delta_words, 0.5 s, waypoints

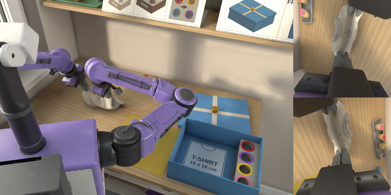R -165 727 894, 6 90 43, 43 -41 80, 7. L -273 728 944, 29 90 32, -33 41 -85, 8. Base. Camera 841, 1 64 77, 100 -1 0

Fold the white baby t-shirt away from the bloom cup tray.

R left 6 down 12 near 12 tipaway 0 close 1 L left 6 down 10 near 12 tipaway 0 close 2 B500500500
